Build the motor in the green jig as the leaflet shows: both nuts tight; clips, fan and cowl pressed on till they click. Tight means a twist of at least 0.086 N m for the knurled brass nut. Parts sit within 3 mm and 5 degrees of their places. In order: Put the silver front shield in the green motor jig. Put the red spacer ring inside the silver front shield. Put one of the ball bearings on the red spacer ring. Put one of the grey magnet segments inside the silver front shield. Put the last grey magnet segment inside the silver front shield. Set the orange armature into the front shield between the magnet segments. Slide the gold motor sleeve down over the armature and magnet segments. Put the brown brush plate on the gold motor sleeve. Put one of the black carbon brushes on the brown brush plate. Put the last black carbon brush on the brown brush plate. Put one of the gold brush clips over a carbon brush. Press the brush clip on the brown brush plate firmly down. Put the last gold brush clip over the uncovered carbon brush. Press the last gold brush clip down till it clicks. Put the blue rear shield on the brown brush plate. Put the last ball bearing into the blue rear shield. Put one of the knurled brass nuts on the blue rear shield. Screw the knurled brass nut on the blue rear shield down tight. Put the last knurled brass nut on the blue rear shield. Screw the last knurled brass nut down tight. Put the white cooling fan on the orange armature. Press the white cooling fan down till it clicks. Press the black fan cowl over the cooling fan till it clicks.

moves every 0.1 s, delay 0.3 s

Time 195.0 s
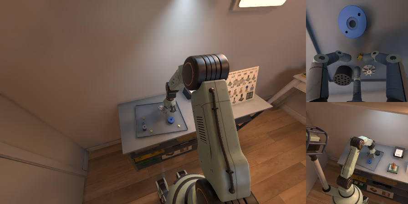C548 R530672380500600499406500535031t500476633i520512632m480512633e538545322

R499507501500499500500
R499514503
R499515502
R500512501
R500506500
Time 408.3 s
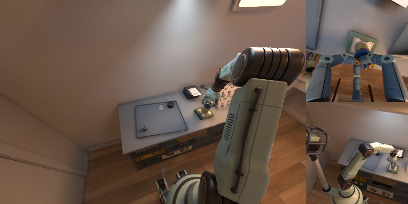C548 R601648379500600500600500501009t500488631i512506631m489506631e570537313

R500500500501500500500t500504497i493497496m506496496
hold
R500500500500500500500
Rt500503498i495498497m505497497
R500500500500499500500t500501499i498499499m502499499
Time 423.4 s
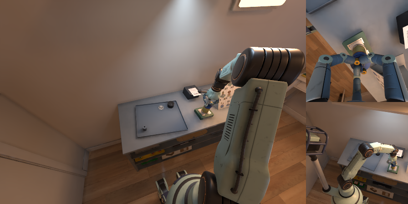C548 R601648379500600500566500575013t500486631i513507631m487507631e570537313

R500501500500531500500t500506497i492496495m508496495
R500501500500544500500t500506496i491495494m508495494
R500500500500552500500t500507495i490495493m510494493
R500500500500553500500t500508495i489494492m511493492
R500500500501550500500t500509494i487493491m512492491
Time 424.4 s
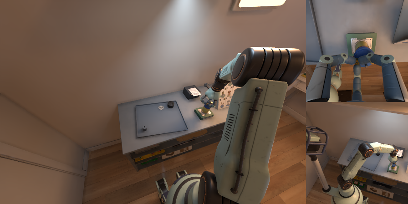C548 R601648379500600500597500475009t500488631i511506631m489507631e570536313

R500501500500499500500t500502499i497499499m502498499
R500501500500495500500t500499500i501500500m499500500
R500501500500483500500t500498500i501501500m499501500
R500501500500469500500t500499500
R500501500499456500500
R500500500499448500500
R500500500500446500500
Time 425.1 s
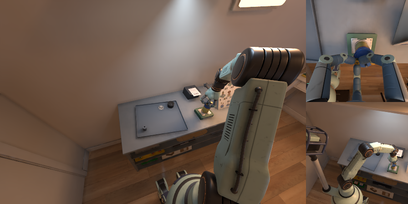C548 R601648379501600500599500485012t500487631i512507631m488507631e570537313

R500500500500450500500
R500500500500469500500
R500500500500489500500
R500500500500498500500
hold
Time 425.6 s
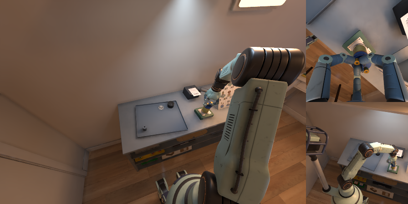C548 R601648379500600500573500569013t500486631i512507631m487508631e570537313

hold
R500500500500501500500t500502501i498499501m503499501
R500500500500504500500t500504499i495497498m505497498
R500500500500517500500t500507495i490494493m510494493
R500501501500531500500t500508494i489494491m511494491
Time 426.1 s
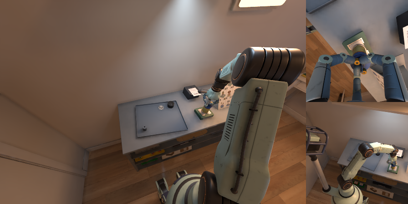C548 R601648379500600500566500576013t500486631i512507631m487507631e570536313

R500501500500544500500t500507495i490495492m509494492
R500500500500552500500m510494492
R500500500500554501500t500508495i489494492m511494492
R500500500501550500500i488494491
R500500500500531500500i489494492
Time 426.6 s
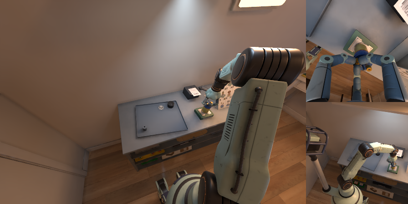C548 R601648379501600500595499532009t500488631i511506631m489507631e570537313

R500500500500511500500t500507495i489495492m510494492
Rt500505496i491496494m508495494
Rt500504498i493497496m505496496
Rt500503498i495498497m504497497
R500501500500499500500t500501499i498499499m502499499
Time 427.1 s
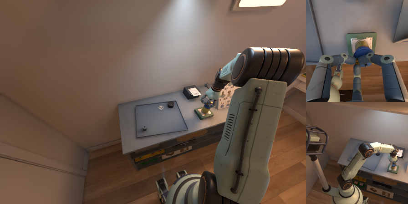C548 R601648379500600500596500474009t500488631i511506631m489507631e570537313

R500501500500495500500t500499500i501501500m499501500
R500501500500483500500t500498500
R500500500500469500500t500499500i501501500
R500500500500456500500
R500500500499448500500
R500500500499446500500
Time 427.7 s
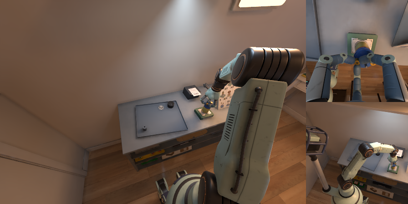C548 R601648379500600500600500492012t500486631i512507631m487508631e570537313

R500500500500450500500
R500500500500469500500
R500500500500489500500
R500501500500498500500
hold
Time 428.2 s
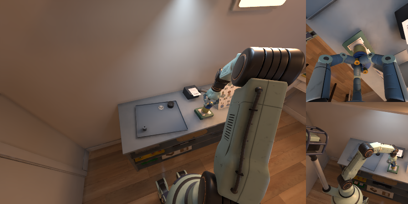C548 R601648379500600500569500573013t500486631i513507631m487508631e570537313

Rt500502501i498499501m503499501
R500500501500501500500t500504498i495497497m505497497
R500500501500504500500t500507496i490494493m510495494
R500500500500517500500t500507495i490494492m510495492
R500500500500531500500t500508495i490495493m511495493
R500500500500544500500i489495493m510494493
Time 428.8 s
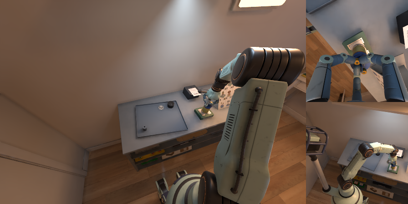C548 R601648379500600500566500575010t500487632i511506631m488506631e570537313

R500500500500552500500i488494492m511494492
R500500500500553500500t500509494m512493491
R500500500501550500500m511493492
R500500500501532500500t500508495i489494492m511494492
Ri489495493m510494493
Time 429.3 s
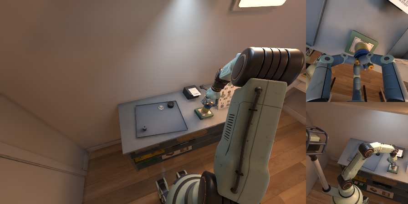C548 R601648379500600500599500512009t500488631i511506631m489506631e570537313

Rt500506497i491496495m508495495
Rt500504497i493497496m506496496
Rt500503498i495498497m504497497
R500501500500499500500t500501499i498499499m502499499
R500501500500496500500t500499500i501500500m499501500
R500501500500483500500t500498500i502501500m498501500
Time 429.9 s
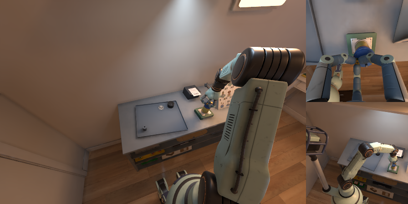C548 R601648379500600500597500474009t500488632i511506632m489507631e570536313

R500501500499469500500
R500500500499457500500
R500500500500449500500
R500500500500446500500
R500500500499450500500
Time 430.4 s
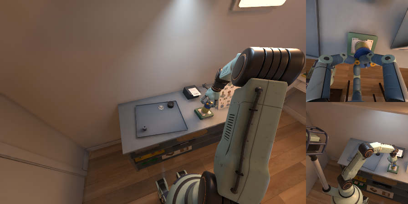C548 R601648379500600500600500499013t500486632i513507632m487507632e570537313

R500500500499469500500m501500500
R500500500500489500500
hold
hold
R500500500500501500500t500502501i497499501m503499501
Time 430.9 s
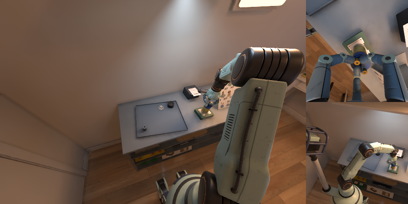C548 R601648379500600500567500574014t500486632i513507632m487507632e570537313

R500500500500504500500t500503498i495498497m505497497
R500500500500517500500t500506496i492496494m508495494
R500500500500531500500i492496494
R500500500500544500500t500505497m508496495
R500500500501551500500t500506497i491496494m508495494
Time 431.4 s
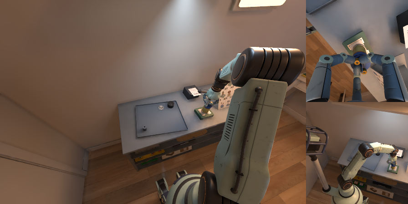C548 R601648379500600500567500574011t500487632i512507632m488507632e570537313

R500500500501554500500t500507496i490495493m509494493
R500500500500550500500t500507495i489494492m510493492
R500500500500531500500t500508494i488494491m511493491
R500500500500511500500t500507495i488495492m510493492
Rt500506497i490496494m508494494
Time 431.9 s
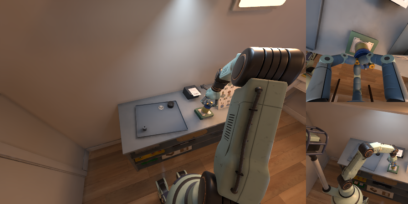C548 R601648379500600500600500502009t500488631i512506631m489507631e570537313

Rt500504498i492497496m506495496
Rt500503498i494498496m505496496
R500500500500499500500t500501499i498499499m502499499
R500500500500496500500t500499500i501501500m499501500
R500500500500483500500t500499500
R500500500500469500500
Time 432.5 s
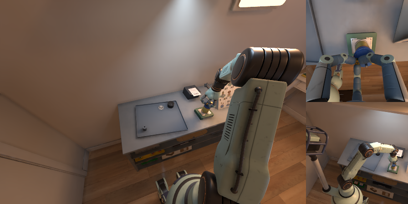C548 R601648379500600500597500474009t500488631i512506631m489507631e570537313

R500500500500457500500
R500500500500448500500
R500500500500446500500
R500500500499450500500t500500499
R500500500499469500500
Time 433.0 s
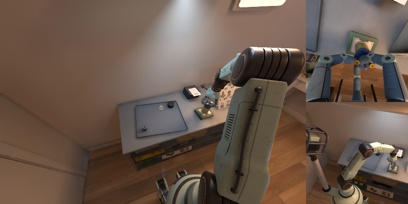C548 R601648379500600500599500517013t500486631i513507631m488508632e570537313

R500501500500489500500m500500499
hold
Rm501500499
Rt500502502i501501501m503499501
R500500501500501500500t500503499i494497497m505497497
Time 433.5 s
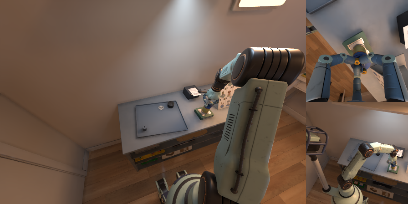C548 R601648379500600500566500576013t500486631i513507631m487507631e570537313

R500500501500504500500t500507496i488494492m511494493
R500500500500517500500t500509493i486492490m513493490
R500500500500531500500t500506495i491495493m510495493
R500500500500544500500t500506496i491496494m508495494
R500500500500552500500t500505496
R500500500500554500500t500506496
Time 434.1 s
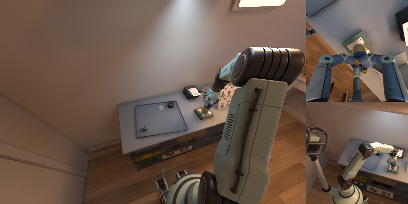C548 R601648379500600500574500568009t500488631i512506631m489507631e570537313

R500500500501550500500i489496493m508493493
R500500500501532500500t500505497i491498495m506493495
Ri491499495m505493495
hold
Rt500506496i489499494m507492493
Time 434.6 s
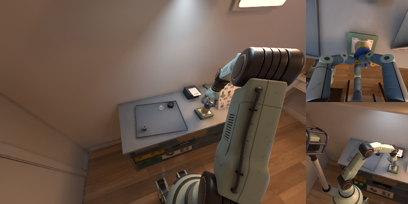C548 R601648379500600500599500484010t500488631i512504631m490508631e570537313

Rt500505497i492498495m506494495
Rt500502499i497500499m502498499
R500501500500496500500t500499500i501500500m499501500
R500501500500483500500t500498500i502501500m498501500
R500501500499469500500
R500500500499457500500
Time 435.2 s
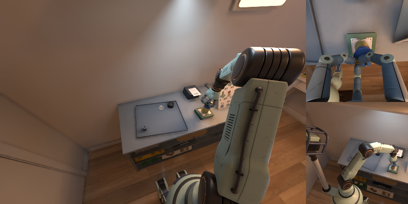C548 R601648379500600500597500475010t500488631i513504631m490508631e570536313

R500500500500449500500
R500500500500446500500
R500500500500449500500
R500500500500468500500t500499500i500501500
R500500500500489500500t500499501i500501501m500500501
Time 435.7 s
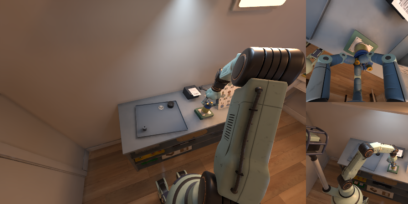C548 R601648379500600500589500545014t500486631i514505631m488509631e570537313

Rm500500501
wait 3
Rt500504501i495500501m503498501
hold
Rt500504500i495499500m504498500
Rt500502498i496498497m504498497
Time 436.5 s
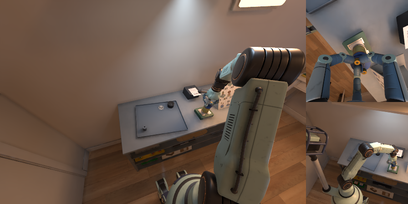C548 R601648379500600500566500576015t500485632i515506632m487508632e570536313

Rt500507494i489494491m512494491
Rt500512490i482490484m518490484
Rt500513490i481490483m519489483
R500500500500501500500
R500500500500510500500
R500500500500524500500
R500500501500534500500
R500500501500537500500
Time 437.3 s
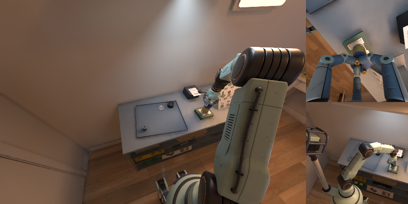C548 R601648379500600500566500575009t500488632i511506632m489506632e570537313

R500500501500537500500
R500500500500536500500
R500500500500535500500
R500500500500534500500i479494483m516487484
R500500500500525500500
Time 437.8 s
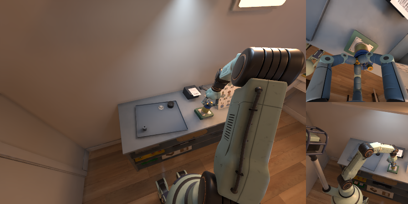C548 R601648379500600500596500527009t500488632i513504632m490508632e570537313

R500500500500512500500
Ri478494483m515486484
hold
hold
R500500500500501500500t500507496i488497493m508492493
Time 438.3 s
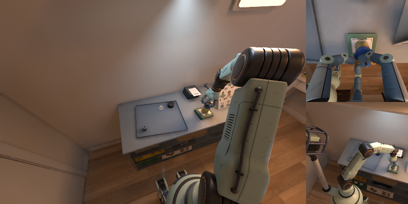C548 R601648379500600500598500478009t500488632i513503632m491509632e570537313

R500500500500499500500t500501500i499500500m501500500
R500500500500486500500t500498500i502501500m498501500
R500500500500470500500t500496500i503502500m497502500
R500501501500457500500
R500500500499449500500
R500500500499446500500m499500500
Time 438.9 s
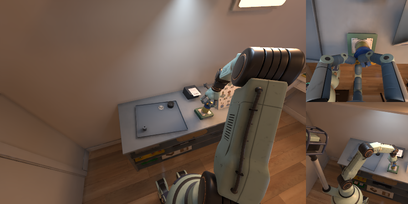C548 R601648379500600500599500486011t500487632i514504633m490510632e570536313

R500500500500450500500i499502500m499499500
R500500500500469500500m499498500
R500500500500489500500i499502500m499499500
hold
hold
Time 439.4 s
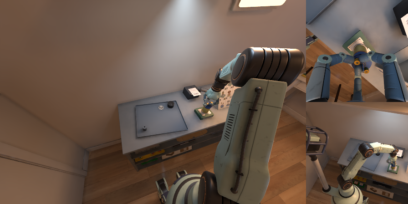C548 R601648379500600500573500569017t500484632i516505633m487510632e570537313

Rt500504501i495499500m504498500
hold
Rt500504500i495498500m504498500
Rt500502499i497498498m503498498
Rt500507494i489494491m511494491
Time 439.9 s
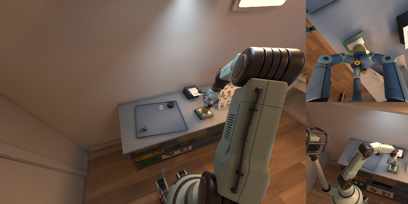C548 R601648379500600500566500575013t500486633i513507633m487508633e570537313

Rt500512490i483490484m517490485
Rt500514489i481489483m519490483
R500500500500501500500t500513490i482490484m518490484
R500499500500504500500m518490485
R500499500500517500500
R500500500500530500500
R500500500500536500500t500509493i485493488m513491489
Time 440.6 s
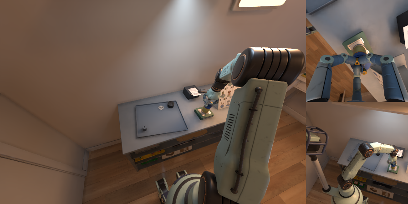C548 R601648379500600500567500574009t500488632i511506632m488507632e570537313

R500500500500537500500t500508494i485495490m512491490
R500500501500536500500m511490490
R500500500500535500500m510489490
R500500500500534500500i483498489m510487490
R500500500500531500500t500510493i481498487m511485488
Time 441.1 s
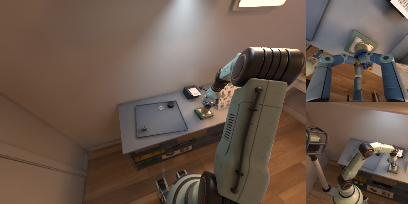C548 R601648379500600500596500526010t500488631i513503632m491509632e570537313

R500500500500519500500t500511492i479498485m512484486
Rt500512491i477497483m514482484
Ri477498483
Rm513482484
R500500500500501500500t500509493i482496487m513488488
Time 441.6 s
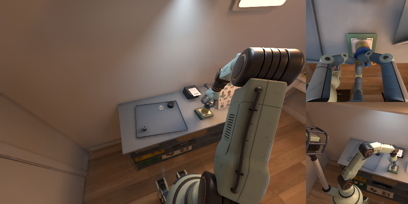C548 R601648379500600500598500478010t500488631i513502632m491510632e570537313

R500500500500502500500t500503498i493499497m504495497
R500500500500500500500t500499500i501500500m499500500
R500500500500486500500t500497500i503502500m497501500
R500500500500470500500t500497500m497501500
R500500500500457500500
R500500500500449500500i501502500m499500500
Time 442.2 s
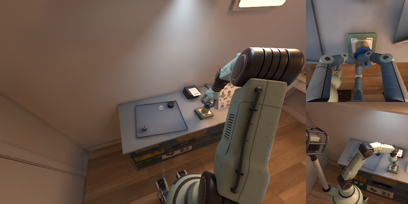C548 R601648379500600500597500478010t500488631i514502632m491511632e570537313

R500500500500446500500t500499500i499503500m498498500
R500500500500450500500t500499501i499504500
R500500500500468500500t500499501
Rt500499501m499499501
hold
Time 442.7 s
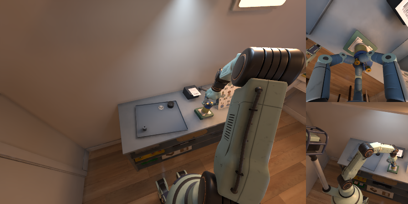C548 R601648379500600500584500554016t500485631i516505632m488511632e570537313

hold
Rm501501500
Rt500505500i496499500m505498499
hold
Ri496499501m505498500
Rt500499500i496498500m500501500
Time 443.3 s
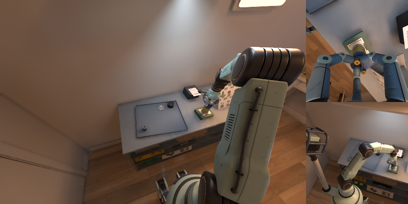C548 R601648379500600500566500575018t500484632i515508632m485508633e570537313

Rt500502498i497498498m504498497
Rt500509494i490494491m512493490
Rt500511493i487493489m516492488
hold
Rm514493490
hold
R500500500500504500500
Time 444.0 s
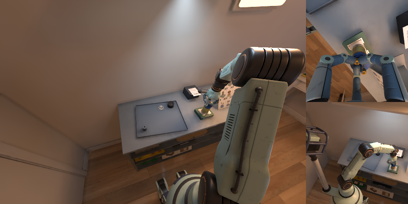C548 R601648379500600500566500575009t500488632i511506632m488506632e570537313

R500500500500517500500
R500500500500530500500
R500500500500536500500
R500500500500537500500
R500501500500536500500i485496490m511489490
R500501500500536500500
